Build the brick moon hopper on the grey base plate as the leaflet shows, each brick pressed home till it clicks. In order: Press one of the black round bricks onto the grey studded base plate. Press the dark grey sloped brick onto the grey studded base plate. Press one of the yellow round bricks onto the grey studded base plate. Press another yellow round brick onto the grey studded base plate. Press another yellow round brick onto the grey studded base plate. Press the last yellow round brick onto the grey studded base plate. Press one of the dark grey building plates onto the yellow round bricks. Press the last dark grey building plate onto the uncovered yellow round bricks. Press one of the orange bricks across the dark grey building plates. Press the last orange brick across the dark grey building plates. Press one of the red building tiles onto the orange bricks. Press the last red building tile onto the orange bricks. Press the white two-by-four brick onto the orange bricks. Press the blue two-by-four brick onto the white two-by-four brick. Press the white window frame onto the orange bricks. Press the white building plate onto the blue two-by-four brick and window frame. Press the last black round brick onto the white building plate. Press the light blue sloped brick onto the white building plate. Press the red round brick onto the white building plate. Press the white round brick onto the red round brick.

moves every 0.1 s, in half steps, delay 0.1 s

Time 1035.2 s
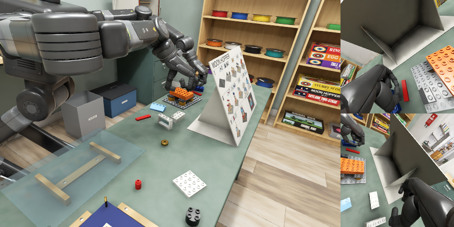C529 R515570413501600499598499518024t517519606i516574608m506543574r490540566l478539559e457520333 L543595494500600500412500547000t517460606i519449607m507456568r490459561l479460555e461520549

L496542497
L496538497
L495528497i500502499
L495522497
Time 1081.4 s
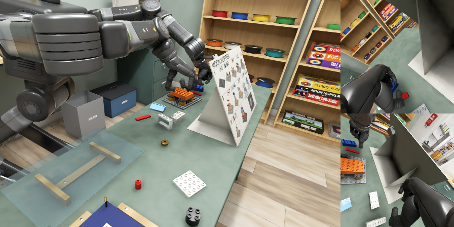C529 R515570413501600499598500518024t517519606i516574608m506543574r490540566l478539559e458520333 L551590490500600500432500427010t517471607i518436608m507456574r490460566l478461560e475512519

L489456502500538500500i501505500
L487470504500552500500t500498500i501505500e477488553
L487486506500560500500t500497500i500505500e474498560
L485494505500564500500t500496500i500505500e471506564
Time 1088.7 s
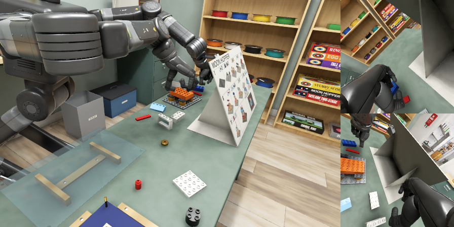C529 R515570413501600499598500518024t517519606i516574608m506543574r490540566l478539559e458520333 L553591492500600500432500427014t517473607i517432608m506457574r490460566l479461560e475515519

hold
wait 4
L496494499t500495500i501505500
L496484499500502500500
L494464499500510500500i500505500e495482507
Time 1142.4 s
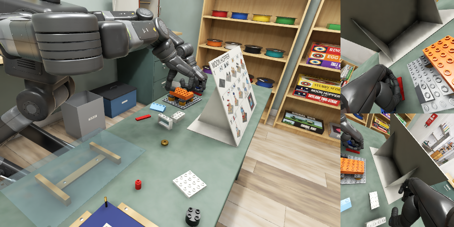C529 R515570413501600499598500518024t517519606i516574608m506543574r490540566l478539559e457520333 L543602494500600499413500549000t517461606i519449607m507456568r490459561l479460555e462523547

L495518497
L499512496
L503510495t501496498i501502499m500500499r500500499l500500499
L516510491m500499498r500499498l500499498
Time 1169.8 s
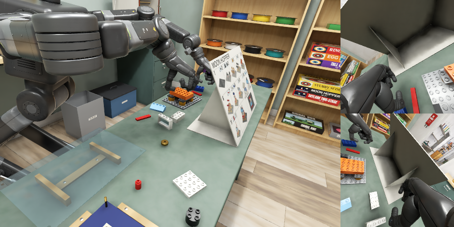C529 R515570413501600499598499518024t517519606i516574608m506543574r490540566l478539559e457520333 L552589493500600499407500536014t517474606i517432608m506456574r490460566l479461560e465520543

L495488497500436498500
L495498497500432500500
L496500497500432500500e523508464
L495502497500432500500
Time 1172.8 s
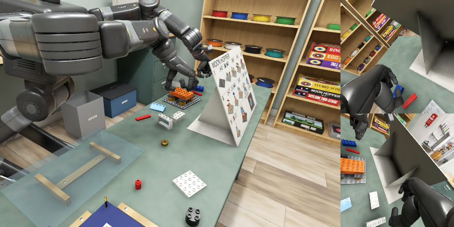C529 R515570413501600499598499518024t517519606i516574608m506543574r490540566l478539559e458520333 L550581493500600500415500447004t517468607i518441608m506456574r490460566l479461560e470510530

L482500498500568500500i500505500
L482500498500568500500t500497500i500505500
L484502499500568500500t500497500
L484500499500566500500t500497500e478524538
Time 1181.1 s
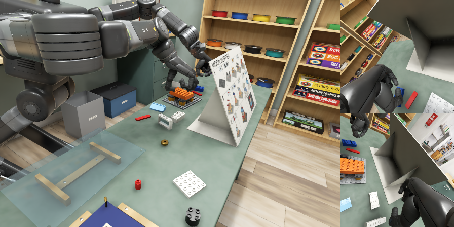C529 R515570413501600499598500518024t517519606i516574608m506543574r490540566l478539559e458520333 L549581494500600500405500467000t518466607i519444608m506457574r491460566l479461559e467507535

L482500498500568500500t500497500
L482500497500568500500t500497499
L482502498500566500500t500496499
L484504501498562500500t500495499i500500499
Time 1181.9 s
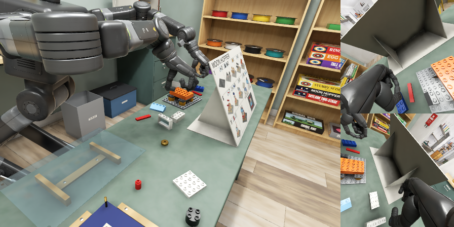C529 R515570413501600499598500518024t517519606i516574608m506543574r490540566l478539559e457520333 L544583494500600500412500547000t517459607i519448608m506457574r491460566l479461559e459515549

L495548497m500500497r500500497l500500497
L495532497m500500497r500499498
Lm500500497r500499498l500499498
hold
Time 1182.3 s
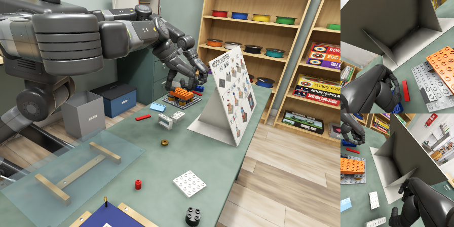C529 R515570413501600499598500518024t517519606i516574608m506543574r490540566l478539559e457520333 L544593494500600500413500550000t517461606i519449608m507456571r490460562l479461557e461519549

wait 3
Lr500500499
hold
hold
L496516497
L496530497t501499499i501502499
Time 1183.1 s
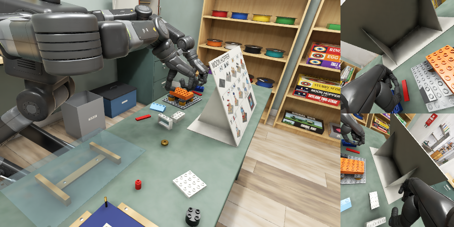C529 R515570413501600499598500518024t517519606i516574608m506543574r490540566l478539559e457520333 L544593494500600500413500550000t517461606i519449608m507456569r490459561l478460555e461519548

L496542497
L496540497
L496536497i500501499
L495528497
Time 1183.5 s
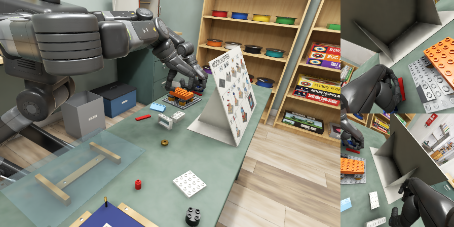C529 R515570413501600499598500518024t517519606i516574608m506543574r490540566l478539559e457520333 L544601494500600500413500550000t518461606i520450608m507456569r490459561l478460555e462523548

L495522497
L496518497
L501512494
L508510491t500496499i500502500
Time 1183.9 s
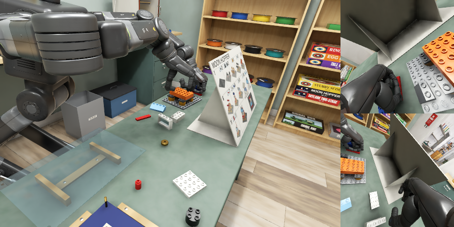C529 R515570413501600499598499518024t517519606i516574608m506543574r490540566l478539559e457520333 L544604494500600499413500550000t518461605i520450606m507456569r490459561l478460555e463525547

L523510484i500502500m500499498r499499499l500500498
L533510480r499499498e528524461
L528510481m500500497l500499498e526522462
L517510485m500500498r500499498
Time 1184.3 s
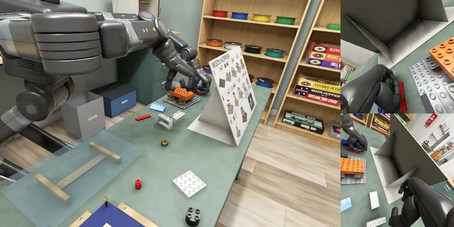C529 R515570413501600499598500518024t517519606i516574608m506543574r490540566l478539559e458520333 L550604491500600499413500550000t518461605i520451606m507456567r490458559l478460554e466527543

L505510493
L499508496l501500499
L495496497m500500499
L495484497
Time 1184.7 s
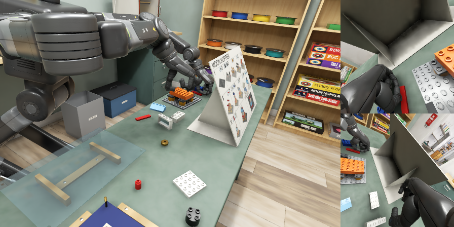C529 R515570413501600499598499518024t517519606i516574608m506543574r490540566l478539559e458520333 L552604490500600499413500550000t517461605i520450607m507456565r490458558l478459552e468528540

L495468497t501500500i500498500m500500502r500501501l501500501
L495458497t500507501i498489501m500501505r500502503l501501504
L495468497t500511501i498484501m500502506r500502507l501503505
Lt500511501i498486501m500502505r500501506l500501505
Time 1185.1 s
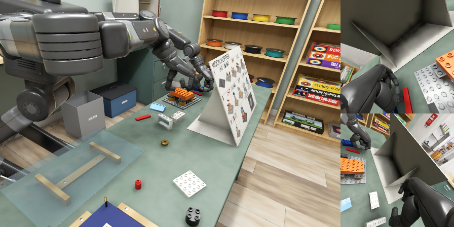C529 R515570413501600499598499518024t517519606i516574608m506543574r490540566l478539559e458520333 L552599490500600499413500550000t518464606i519443608m507456568r490459560l479460555e467525541

Lt500507500m500501504r500500504l500500504
Lm499499504r500500502l500500502
Li500499499
L495496497m500499501r500500501
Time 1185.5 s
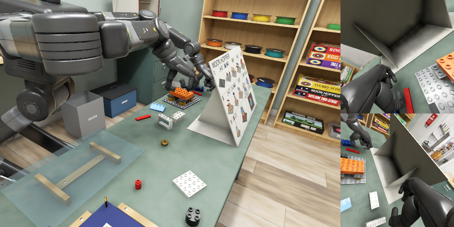C529 R515570413501600499598500518024t517519606i516574608m506543574r490540566l478539559e458520333 L552598490500600500413500550013t517473607i517433608m506457574r490460565l479461559e467524541

L495488497
L495474497500496498500
L495456497500486498500e501476496
L496450497500472500500e502462490
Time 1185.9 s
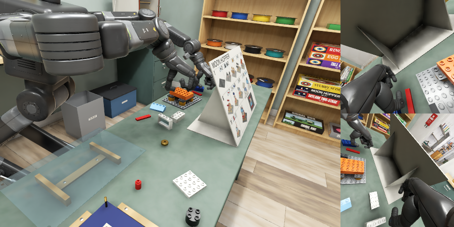C529 R515570413501600499598500518024t517519606i516574608m506543574r490540566l478539559e458520333 L552595490500600499412500548014t518473607i517432607m506457574r490460566l479461559e466523541

L495460497502456500500
L495478497502444500500
L495490497500436500500e513492476
L495498497500432500500
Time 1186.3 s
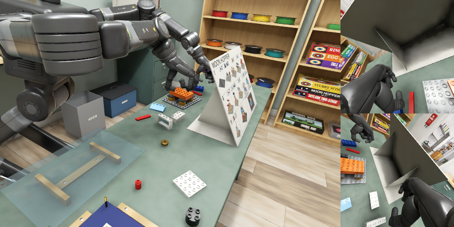C529 R515570413501600499598500518024t517519606i516574608m506543574r490540566l478539559e458520333 L552587490500600500402500518014t518473607i517432607m506457574r490460566l479461559e466513539

L494502499500432500500
L495502497500432500500
L495500497500432500500
L495500497500434500500e527506444
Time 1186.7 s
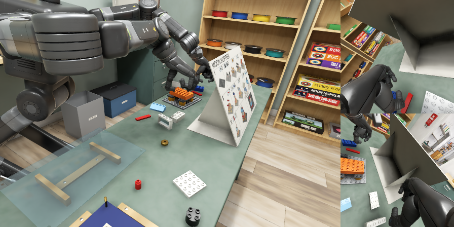C529 R515570413501600499598500518024t517519606i516574608m506543574r490540566l478539559e458520333 L552587491500600500404500471014t518473607i517432607m506457574r490460566l479461559e469512533

L495500497500436500500
L496502497500444500500
L496504497502460500500
L496510499502476500500
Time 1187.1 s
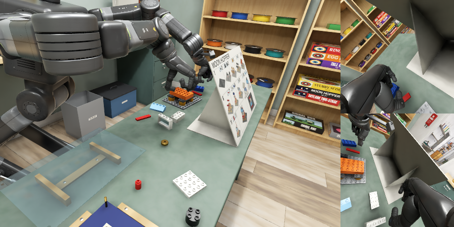C529 R515570413501600499598499518024t517519606i516574608m506543574r490540566l478539559e458520333 L551587490500600500424500435014t518473607i517432607m506457574r490460566l479461559e473511523

L496516499500488500500
L496520497
L496516497
L496510499
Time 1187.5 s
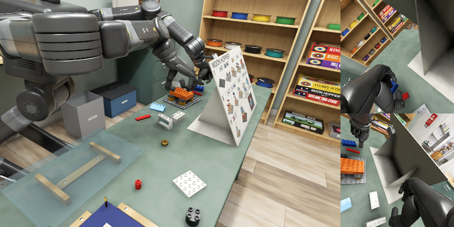C529 R515570413501600499598500518024t517519606i516574608m506543574r490540566l478539559e458520333 L551590490500600500429500429014t518473607i517432607m506457574r490460566l479461559e475514520

hold
L498502500
hold
hold
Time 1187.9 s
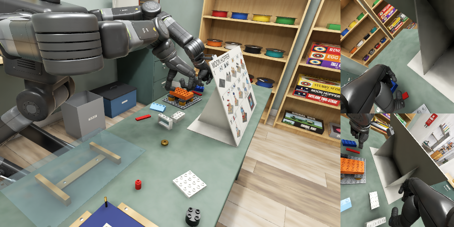C529 R515570413501600499598499518024t517519606i516574608m506543574r490540566l478539559e458520333 L551591490500600500429500429014t518473607i517432607m506457574r490460566l479461559e475514520

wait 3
L496492497t500495500i500505500
L496482499500502500500
L494464499500510500500i501505500e494484509
L492452500500520500500i501505500
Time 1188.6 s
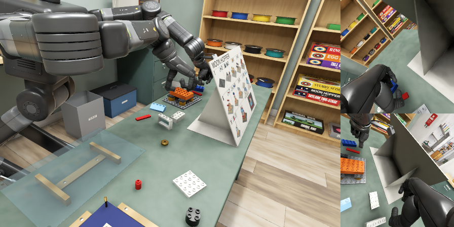C529 R515570413501600499598500518024t517519606i516574608m506543574r490540566l478539559e458520333 L551590490500600500429500430009t518470607i518436608m506457574r490460566l479461559e475514521

L489454502500536500500t500499500i501505500
L487468504500550500500t500499500i500505500
L485486505500560500500t500497500i500505500
L483494505500566500500t500496500i500505500e474508560
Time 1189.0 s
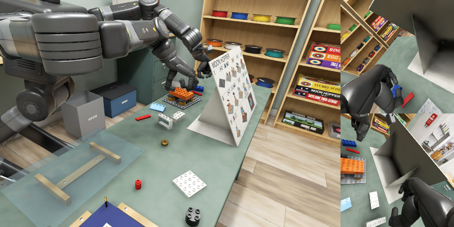C529 R515570413501600499598499518024t517519606i516574608m506543574r490540566l478539559e458520333 L550581491500600500415500447004t518468607i519441608m506457574r490460566l479461559e471508528

L483500505500568500500t500496500i501505500e472512558
L483500503500568500500t500497500i501505500e473516552
L483500505500568500500t500497500e476524548
L483502505500568500500t500497500e477524542
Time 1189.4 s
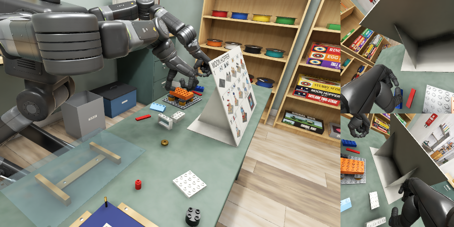C529 R515570413501600499598499518024t517519606i516574608m506543574r490540566l478539559e457520333 L547581492500600500400500491000t518464607i519447608m506457574r490460566l479461559e464508540

L483502505500566500500t500496500
L485502503498562500500t500495500
L487514504498548500500t500499499i500502499
L489530502500532498500t500498498i500503498m500500498r500500498l500500498
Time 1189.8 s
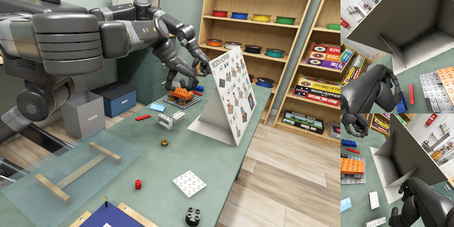C529 R515570413501600499598500518024t517519606i516574608m506543574r490540566l478539559e458520333 L545581493500600500407500536000t517460607i519448608m506457574r490460566l479461559e460512548

L492548498502518498500m500500497r500500497
L493558496m500500497r500500497l500500497
L495550497m500500497r500500497l501499498
L495530497500500500500r500499498
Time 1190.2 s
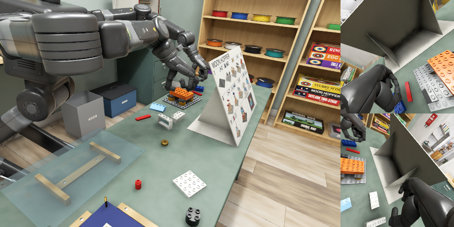C529 R515570413501600499598499518024t517519606i516574608m506543574r490540566l478539559e458520333 L544589494500600500413500550000t517461607i519449608m507457571r490460563l479461557e460519549

L496514497m500500498r500499498l500499499
hold
Ll500500499
hold
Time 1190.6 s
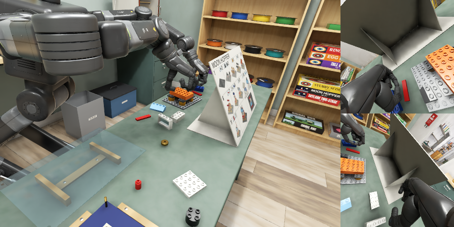C529 R515570413501600499598499518024t517519606i516574608m506543574r490540566l478539559e458520333 L544593494500600500413500550000t517461607i519449608m507457569r490459561l479460555e461521549

L495500497
Li500502499
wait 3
L496514497e508510491
L496528497i500501499
L496538497
L495542497
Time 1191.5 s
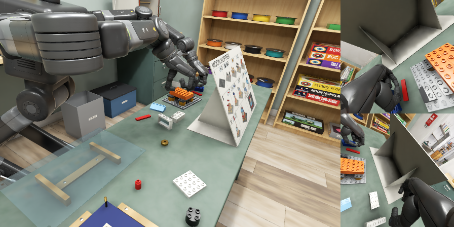C529 R515570413501600499598499518024t517519606i516574608m506543574r490540566l478539559e457520333 L544596494500600500413500550000t517460607i519449608m507457569r490459561l479460555e461521548

L495538497
L495530497
L495522497
L497518495
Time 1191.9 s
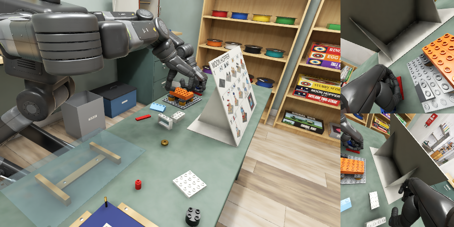C529 R515570413501600499598500518024t517519606i516574608m506543574r490540566l478539559e457520333 L544603494500600500413500550000t517460606i519449608m507457569r490459561l479460555e462525548

L501512494
L508510491t501497498i501503499m500499499r500499499
L523510484m500499498r500499498l500499498
L533510478m500500497
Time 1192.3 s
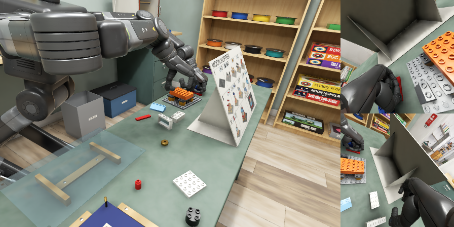C529 R515570413501600499598499518024t517519606i516574608m506543574r490540566l478539559e458520333 L545604494501600500413501550000t517461606i520450606m507456568r490459561l479460555e463526546

L529510479m500500497r499499498
L517508487t501495499l500500499
L505508493
L499506496r500500499
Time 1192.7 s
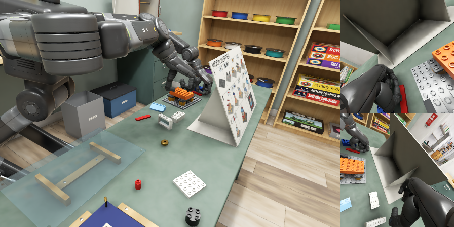C529 R515570413501600499598500518024t517519606i516574608m506543574r490540566l478539559e458520333 L552604491500600500413501550000t518461605i520450606m507456565r490458558l478459553e467528541

L495496497i500503499e505504493
L495484497t500496499i500503499e503494495
L495468497t500500499i499499500m500500502r500501502l501500501e500492498
L495456497t500507501i498490501m500500506r500501505l500500503
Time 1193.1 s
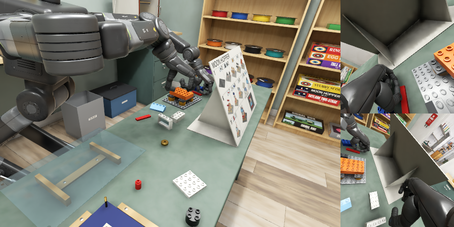C529 R515570413500600499598500518024t517519606i516574608m506543574r490540566l478539559e458520333 L552604490500600500413500550000t518460606i520450607m507456565r490458558l478459552e467527540

L494468499t500512501i498484500r500501504l500501503
L495486497t500512501i498486500m499500504r500503504l501503504
Lm499500502r500502504l501502503
Lm500500504l501500504
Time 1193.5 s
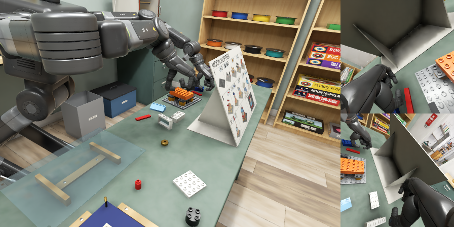C529 R515570413501600499598499518024t517519606i516574608m506543574r490540566l478539559e457520333 L552598490500600500413500550010t517471607i518435608m506456571r490460562l478461556e467524541

Lm500500502
L495496497m500500502r500499501
L495490497
L496476497500494500500
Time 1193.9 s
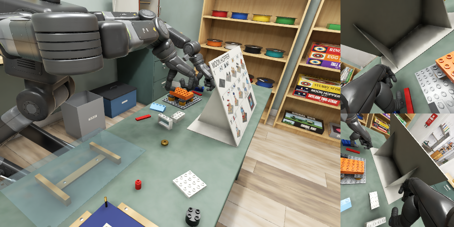C529 R515570413501600499598500518024t517519606i516574608m506543574r490540566l478539559e457520333 L552597490500600500413500550014t518474607i517433608m506456573r490461566l479461560e467524541

L496456497500486500500
L495450497500472500500
L493460496500456500500e505460485
L495476497500442500500e509458473
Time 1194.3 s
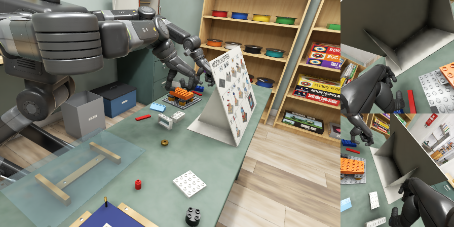C529 R515570413501600499598500518024t517519606i516574608m506543574r490540566l478539559e457520333 L552590490500600500409500542014t518474607i517433608m506456574r490460566l479461560e466519542

L495490497502436500500e515472466
L495498497500432500500e518502471
L495502497500432500500
L494504499500430500500
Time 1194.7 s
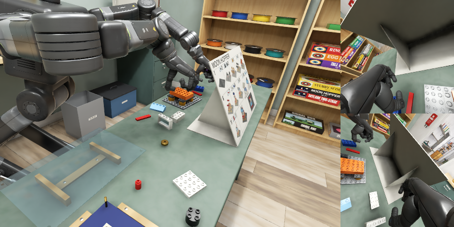C529 R515570413501600499598499518024t517519606i516574608m506543574r490540566l478539559e457520333 L552587490500600500400500501014t518474607i517433608m506456574r490460566l479461560e467511537

L496500497500432500500
L495500497500434500500
L495500497500436500500
L496502497500446500500e522514449
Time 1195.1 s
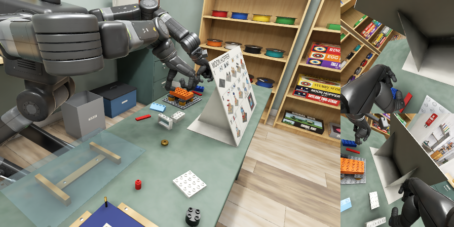C529 R515570413501600499598499518024t517519606i516574608m506543574r490540566l478539559e458520333 L551587490500600500411500455014t518474607i517433608m506456574r490460566l479461560e471512529

L496504497500460500500
L496508499502474500500
L494518499
L496520497500496500500
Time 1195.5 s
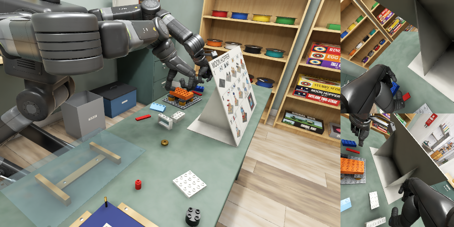C529 R515570413501600499598499518024t517519606i516574608m506543574r490540566l478539559e458520333 L551588490500600500428500430014t518474607i517433608m506456574r490460566l479461560e474513521

L498516498
L498510498500500500500
hold
hold
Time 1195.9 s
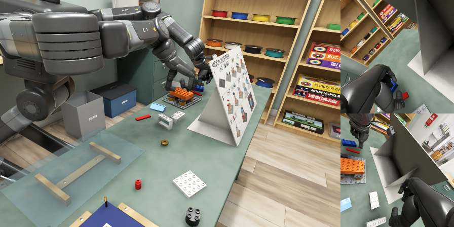C529 R515570413501600499598500518024t517519606i516574608m506543574r490540566l478539559e458520333 L551591490500600500430500429014t518474607i517433608m506456574r490460566l479461560e475515520

L496500499
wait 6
L496492499t500495499i501505500
L496482499500502500500
L494464499500510500500t500495500i501505500
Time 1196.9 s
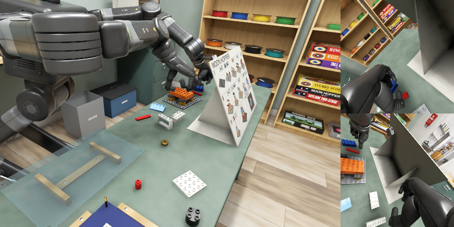C529 R515570413501600499598500518024t517519606i516574608m506543574r490540566l478539559e458520333 L551591490500600500430500429013t517473607i517434608m506456574r490460566l479461560e475515521

L492452498500520500500i500505500e490480520
L490456500500536500500i500505500e483478535
L487468504500550500500t500499500i500505500e475486552
L485486505500562500500t500498500i501505500e473502562
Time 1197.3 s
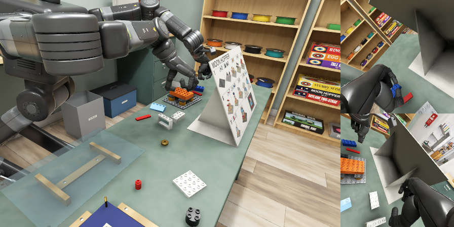C529 R515570413501600499598500518024t517519606i516574608m506543574r490540566l478539559e458520333 L550583491500600500421500439004t518468607i518440608m506456574r490460566l479461560e472509525

L485494505500566500500t500497500i501505500e471510564
L483502505500568500500t500496500i501505500e472516560
L485500505500568500500t500496500i500505500e473520554
L483500505500568500500t500497500e474520548
